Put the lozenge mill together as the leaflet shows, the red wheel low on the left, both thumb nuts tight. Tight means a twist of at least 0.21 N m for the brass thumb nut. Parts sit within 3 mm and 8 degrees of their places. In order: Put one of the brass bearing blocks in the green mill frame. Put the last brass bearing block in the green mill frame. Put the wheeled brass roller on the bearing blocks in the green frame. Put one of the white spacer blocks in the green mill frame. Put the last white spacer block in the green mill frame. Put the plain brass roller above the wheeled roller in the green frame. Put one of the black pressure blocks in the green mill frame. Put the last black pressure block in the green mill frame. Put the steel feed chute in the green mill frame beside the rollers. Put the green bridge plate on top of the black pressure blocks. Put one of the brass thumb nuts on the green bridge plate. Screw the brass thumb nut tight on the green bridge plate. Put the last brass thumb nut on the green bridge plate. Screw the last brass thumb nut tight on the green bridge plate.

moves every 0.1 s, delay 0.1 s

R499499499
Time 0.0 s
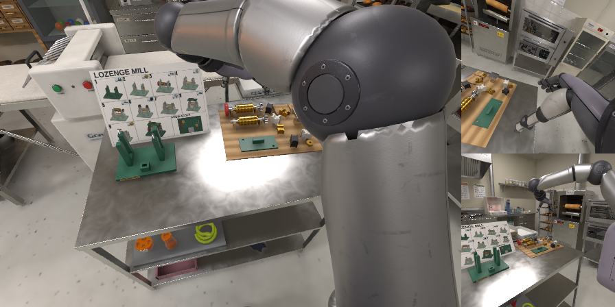C549 R508566362512588546599492489081t513490603i518589604m503589605r489590602e521520283 E490549

B500499503
B499497511
R500500499 B499493522
B498490533
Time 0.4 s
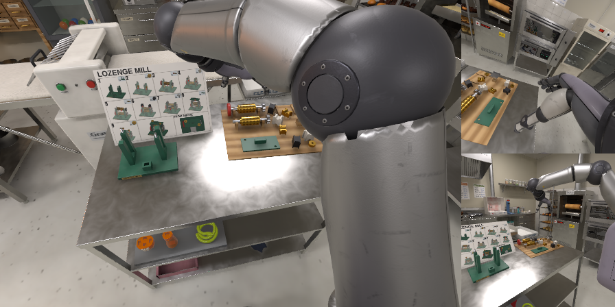C549 R508566362512588546599492489081t513490603i518589604m503589605r489590602e522520283 E490549

B498487543
B497484552
B497482560
B497480567
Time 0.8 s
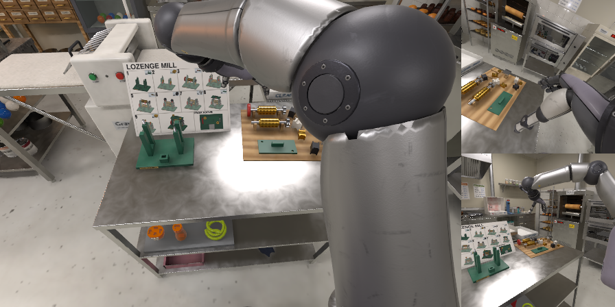C549 R508566362512588546599492489081t513490603i518589604m503589605r489590602e522520282 E490549

B497478572
B496477576
B496477578
B497476579
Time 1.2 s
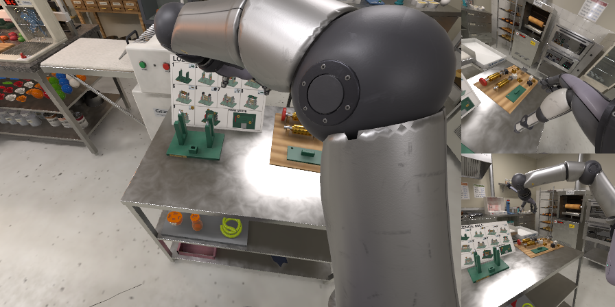C549 R508566362512588545599492489081t513490603i518589604m503589605r489590602e522520282 E490549

B497476578
B497477575
B497479571
B497481566
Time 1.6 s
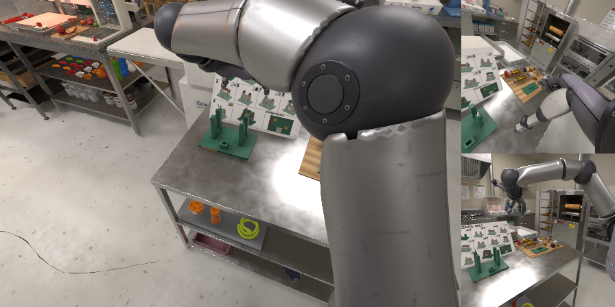C549 R508566362512588545599492489081t513490603i518589604m503589605r489590602e522520282 E490549

B497483559
B497485550
B497487541
B498490531
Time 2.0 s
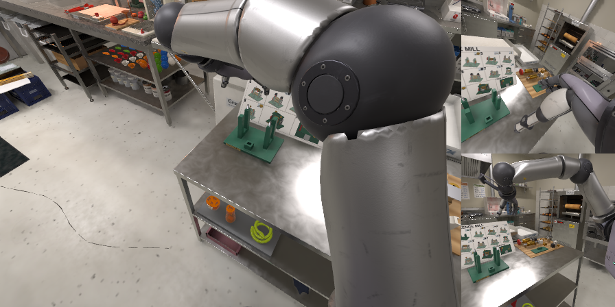C549 R508566362513588545599492489081t513490603i518589604m503589605r489590602e521520283 E490549

B499494521
B500498510
B499499506
B496498512
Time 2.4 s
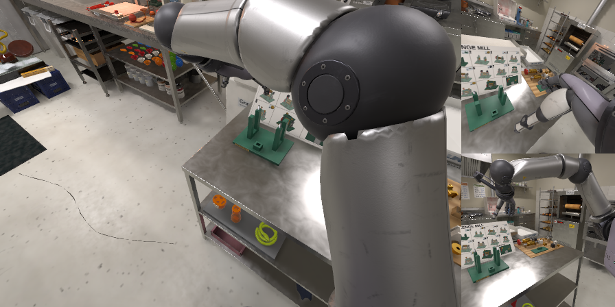C549 R508566362512588545599492489081t513490603i518589604m503589605r489590602e521520283 E490549

B493496524
B490494536
B488492546
B486491554
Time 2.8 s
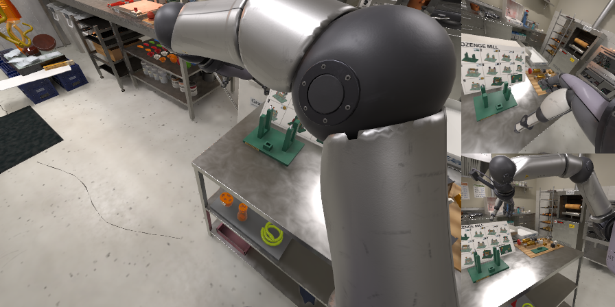C549 R508566362512588545599492489081t513490603i518589604m503589605r489590602e522520283 E490549

B484489562
B482488569
B481487574
B480487577
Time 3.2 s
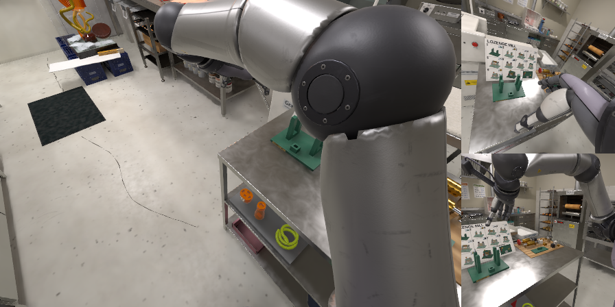C549 R508566362513588545599492489081t513490603i518589604m503589605r489590602e522520283 E490549

B480486579
B480486579
B480486577
B481487574
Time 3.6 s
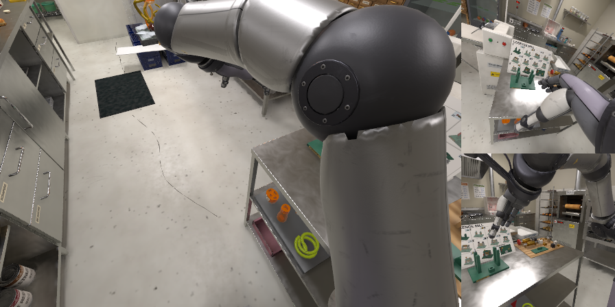C549 R508566362513588545599492489081t513490603i518589604m503589605r489590602e522520283 E490549

B482488569
B484490562
B486491554
B488492546
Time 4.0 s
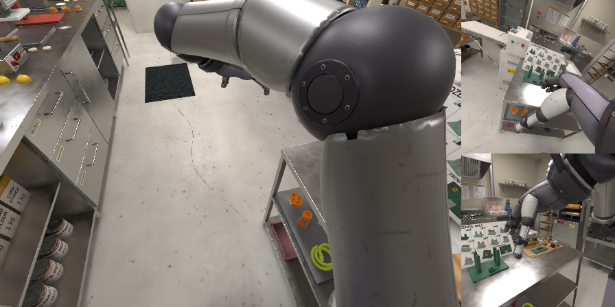C549 R508566362513588546599492489081t513490603i518589604m503589605r489590602e522520283 E490549

B490494536
B493496525
B496498514
hold
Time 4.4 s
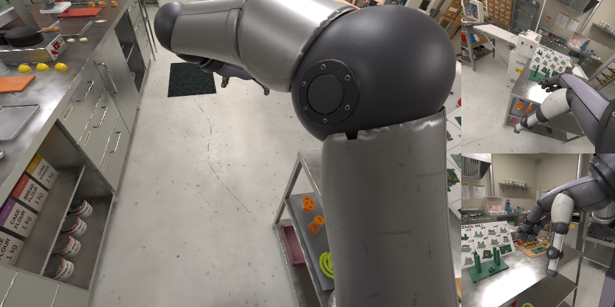C549 R508566362512588546599492489081t513490603i518589604m503589605r489590602e521520283 E490549

hold
hold
hold
hold
E494499
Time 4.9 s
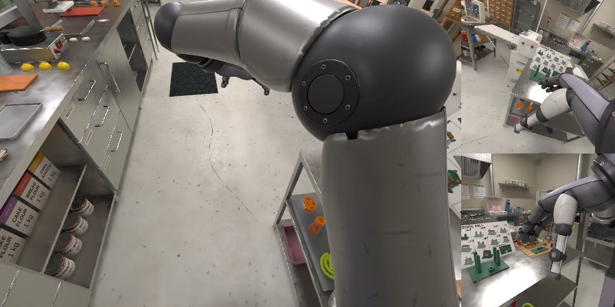C549 R508566362512588546599492489081t513490603i518589604m503589605r489590602e521520283 E490549

E475497
E445493
E412489
E383485
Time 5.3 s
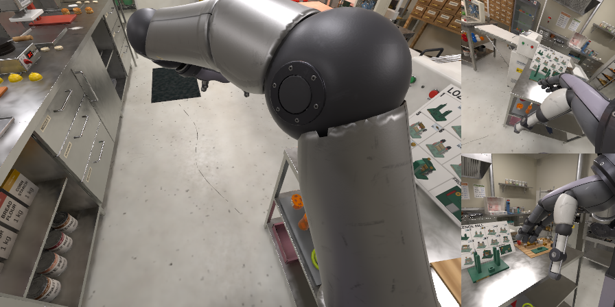C548 R490566362506588547600492502081t513490603i518589604m503589605r489590602e514520285 E482548

E362482
E353481
E356482
E370484
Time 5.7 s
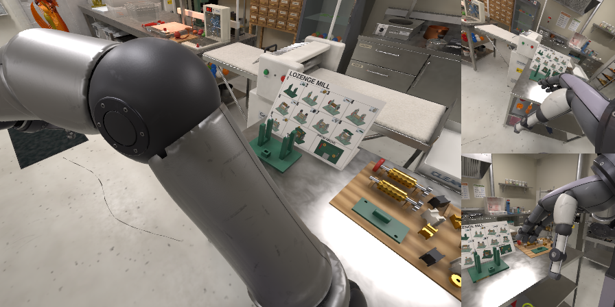C543 R419567334479588542582492557081t513490603i518589604m503589605r489590602e481522284 E449543

E396487
E430491
hold
hold
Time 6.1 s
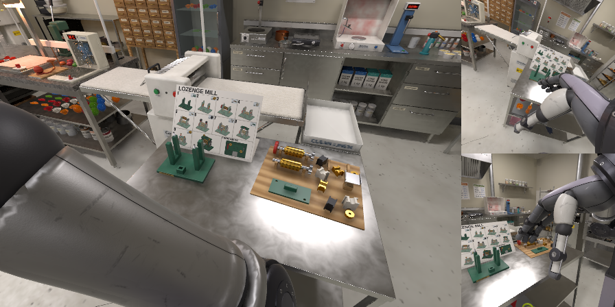C540 R383569291463588530550492586081t513490603i518589604m503589605r489590602e460523271 E424540

hold
hold
hold
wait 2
B500496499
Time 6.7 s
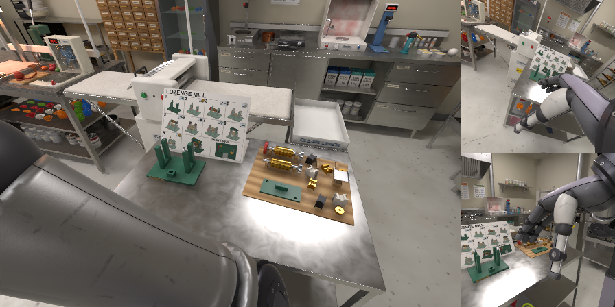C540 R381569287462588529547492588081t513490603i518589604m503589605r489590602e459523270 E422540

B501484497
B502468494
B503455492
B504451491
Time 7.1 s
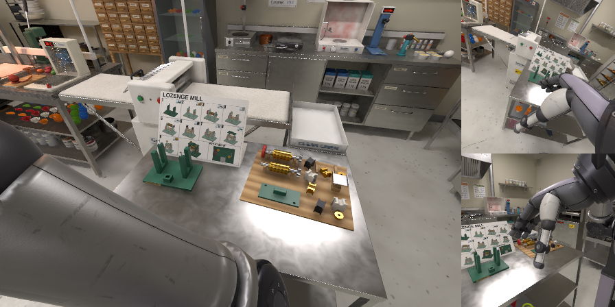C540 R381569287463588529547491588081t513490603i518589604m503589605r489590602e459523269 E422540

B503455491
B502466493
B501482497
hold
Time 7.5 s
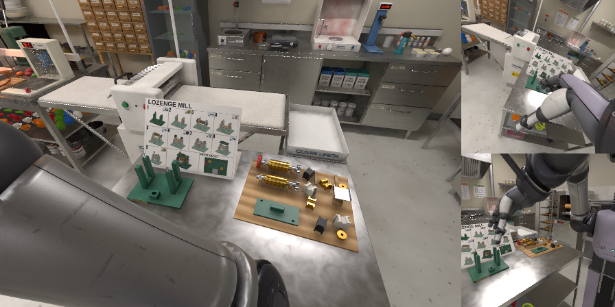C540 R381569286462588528547492588081t513490603i518589604m503589605r489590602e459523267 E422540

hold
hold
hold
hold
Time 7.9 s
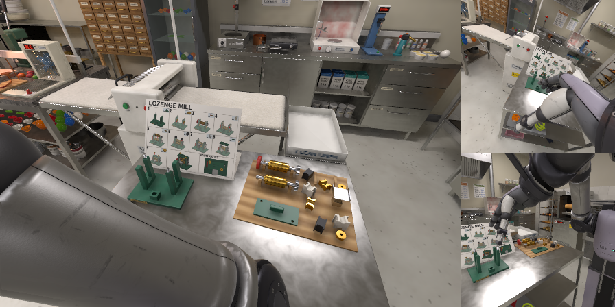C540 R381569287463588529547491588081t513490603i518589604m503589605r489590602e459523270 E422540

hold
hold
hold
hold
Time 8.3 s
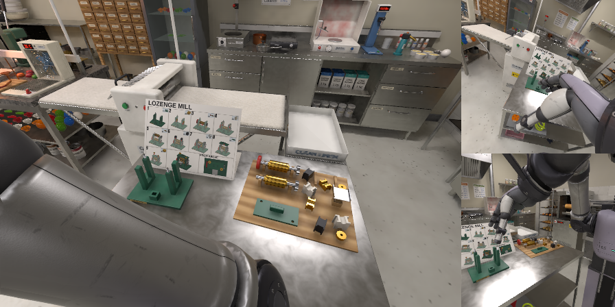C540 R381569287462588529547492588081t513490603i518589604m503589605r489590602e459523270 E422540

Ri501500500r500489501
Rm501500500r500467495
Ri502500500m502500500r501449473
Rr502458459
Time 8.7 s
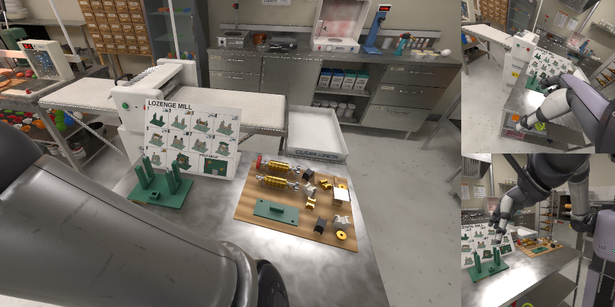C540 R381569287462588529547492588081t513490603i519589604m504589605r490565600e459523270 E422540

Rr502480461
hold
hold
R506498510500504500500t500501501i500497501m500498500r500500497
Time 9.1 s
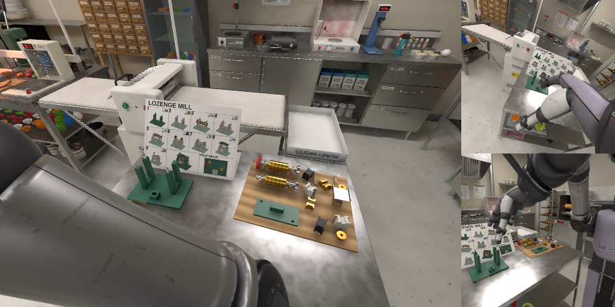C540 R381569287462588529547492588081t513489603i520589604m505589605r492534557e459523270 E422540

R513497522500509501500t500510501i500487501m500490500
R524499536500515502500t500512501i500486501m500488500
R534503545500518502500t500512501i500489500m500488500
R542508549500519502500i500490500m500488500
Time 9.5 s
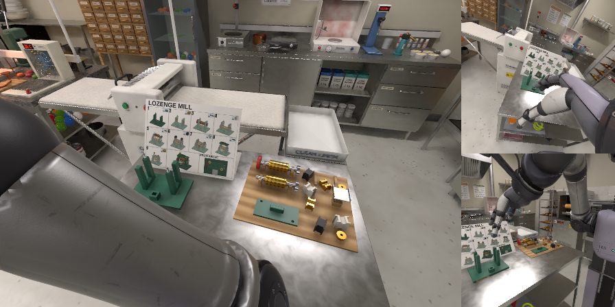C540 R386568295465588533557492582067t513498604i520576606m505579605r492534555e461522272 E422540

R547512550500519501500t500504499i500496500m500489500
R549514548500517501500t500503498i500496500m500495500e526488522
R551516546501516501500t500507499i500497500m500497500
R553517544501515501500t500503500i500496500m500497500
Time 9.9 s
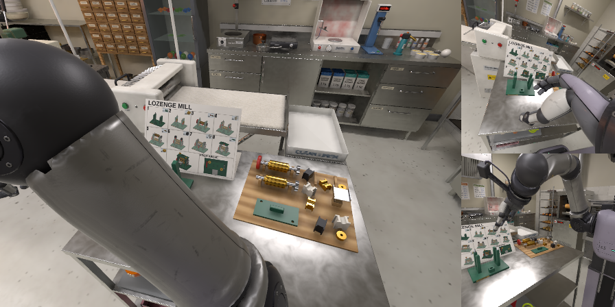C540 R401572312470587539573494568050t513506605i520569606m505568605r492534555e468518281 E422540

R554518542501514501500t501516499i499489499m500490498r500500498
R555519541500513501500t500503500i500498500m500498500r500499500
R556519540500513501500i500502500m500502500r500500501
R557520537500513501500m500505501
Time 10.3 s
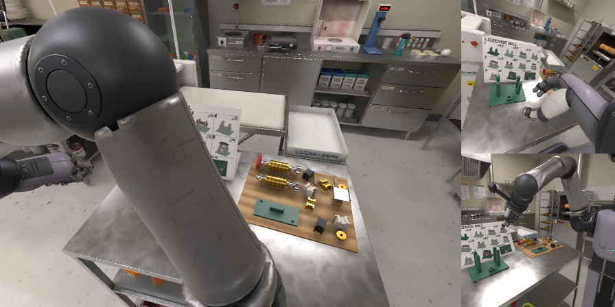C540 R419579327476586544583495556035t513515604i519563605m505563605r492534555e478515288 E422540

R557521534501512500500e526496508
R551520529501511500500e511491478
R545516524501509500500e500489464
R540512521501508501500e496491464
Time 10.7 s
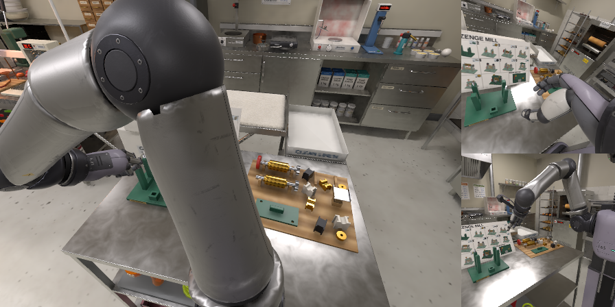C540 R438586338481586547589495544042t513512605i520566606m505567605r492534556e486513290 E422540

R544514521501509501500e495495473
R552519525500510500500e491499477
R559522526500511500500e485501478
R562522525501511500500e478504480
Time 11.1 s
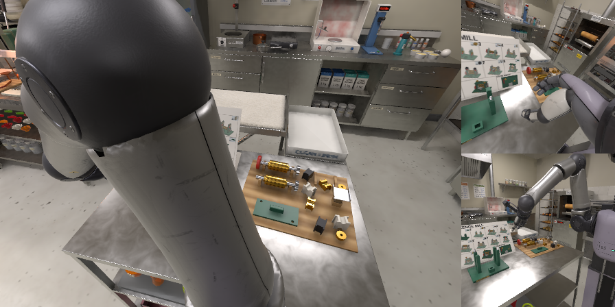C540 R453592347486586549594496535042t513512605i520566606m505567605r492534556e485511280 E422540

R562522523502511501500e472508485
R563522522502512501500e474509497
R564523521501512501500e479510510
R565523519501512500500e484510521
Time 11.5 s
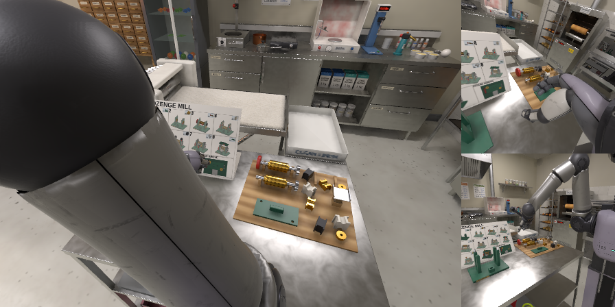C540 R475599355491585552597497522042t513512605i520566606m505567605r492534556e477513275 E422540

R566524517501512500500e485511528
R566524514501512500500
R566525512501512500500
R566526510501512500500
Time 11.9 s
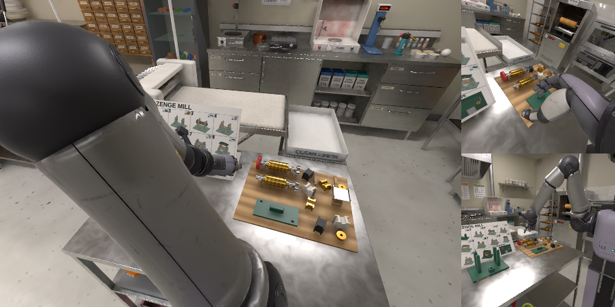C540 R497608361497585553600498509042t513512605i520566606m505567605r492534556e472516283 E422540

R566526509501512500500
R567526507501513500500e478537545
R567526505502513500500e476546547
R567526503502514500500e477555549
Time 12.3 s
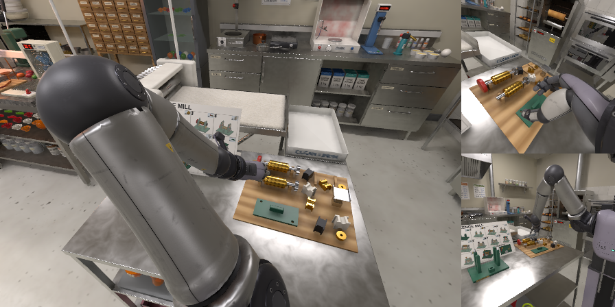C540 R519617364504584554600498495042t513512605i520566606m505567605r492534556e467524297 E422540

R566526500502514500500
R567526498501515500500
R567526495502517500500
R566527492502518500500
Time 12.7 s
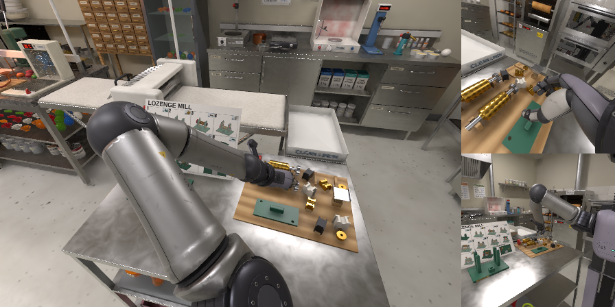C540 R542626364513583554598499478042t513512605i520566606m505567605r492534556e460544313 E422540

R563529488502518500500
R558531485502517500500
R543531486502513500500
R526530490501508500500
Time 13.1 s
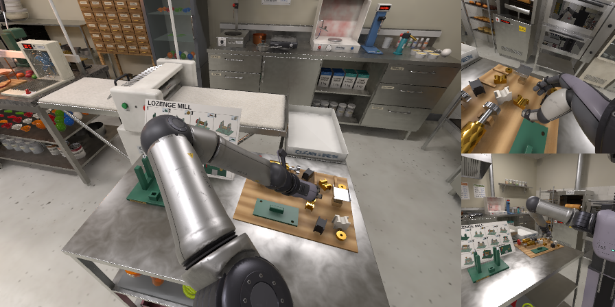C540 R562636361523582552591500459042t513512605i520566606m505567605r492534556e470557327 E422540

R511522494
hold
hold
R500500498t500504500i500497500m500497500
